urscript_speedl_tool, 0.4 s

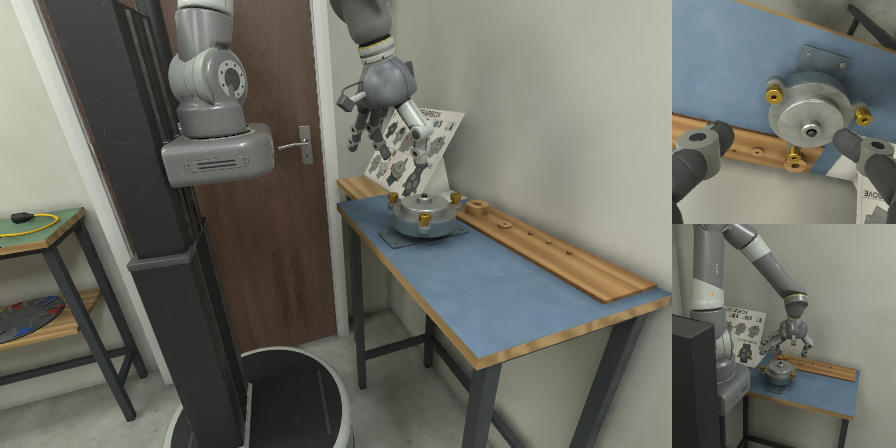R 119 145 644, 25 96 15, -51 0 86, 79, tips 0 -52 176, 30 124 157, 0 50 178, -30 124 157. Camera 372, -3 41 91, 100 7 0

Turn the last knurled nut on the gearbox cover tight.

speedl(in_tool([0.020, 0.008, -0.024, 0.05, -0.04, 0.17]), a=5)
rq_move(121)
set_thumb([0.000, 0.000, 0.000])
set_index([0.000, 0.000, 0.000])
set_middle([0.000, 0.000, 0.000])
set_ring([0.000, 0.000, 0.000])
